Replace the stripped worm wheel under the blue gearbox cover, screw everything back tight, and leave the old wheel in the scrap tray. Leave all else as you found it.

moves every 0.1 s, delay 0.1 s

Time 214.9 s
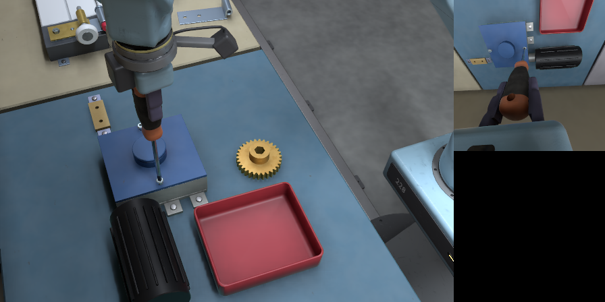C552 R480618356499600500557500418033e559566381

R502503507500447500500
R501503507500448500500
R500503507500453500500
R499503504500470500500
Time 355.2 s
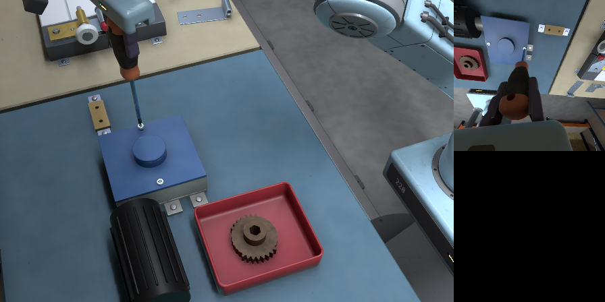C552 R463617390500600500428500569033e542583377

R498500493501447499500
R499500492500446499500
R500499492500446499500
R502499492500445500500
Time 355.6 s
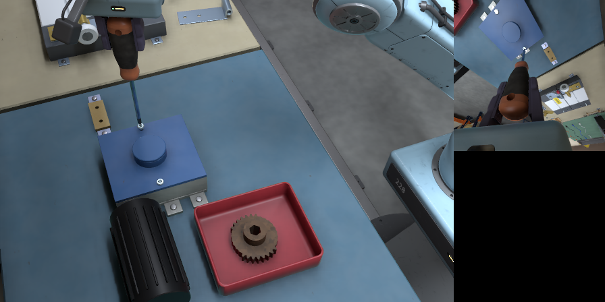C552 R462617387500600500400500495033e541584379

R504500492500443500500
R506500494501443499500
R506500495501443499500
R507500496500444500500
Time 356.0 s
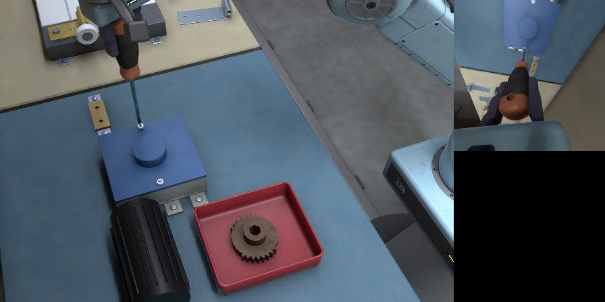C552 R464616384500600500439500421033e544581381

R508499498500445500500
R509499500501445500500
R507500501501446500500
R507500503500446500500
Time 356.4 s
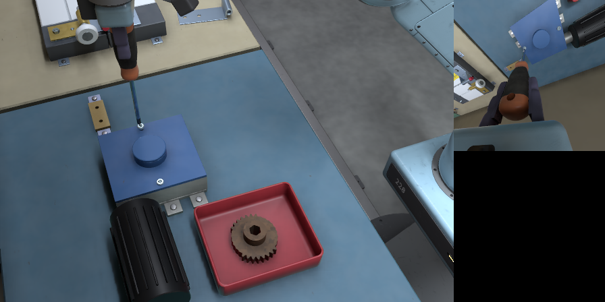C552 R467617383500600500519500402033e548576383

R507500504500447499500
R506500506501447499500
R504499507501448500500
R503499507500448500500
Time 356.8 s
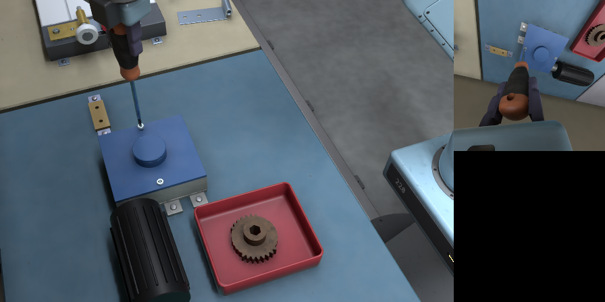C552 R470617385500600500584500445033e551573387

R502500508500448500500
R500500508500449500500
R499499507500450500500
R498500505500464500500
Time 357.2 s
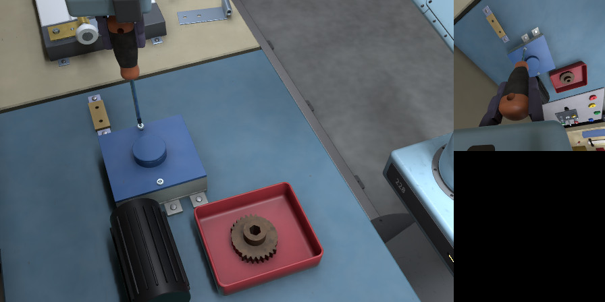C552 R470616388500600500598500520033e552572392

R499500502500484500500
R500500500
R500499500500500500500
hold
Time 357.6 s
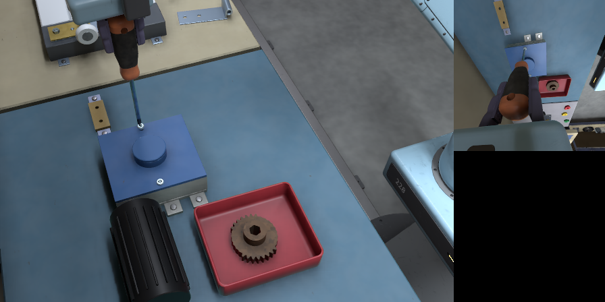C552 R470616389500600500591500542033e552572394

R500500500
R501503500
R501508500
R501507498500513500500
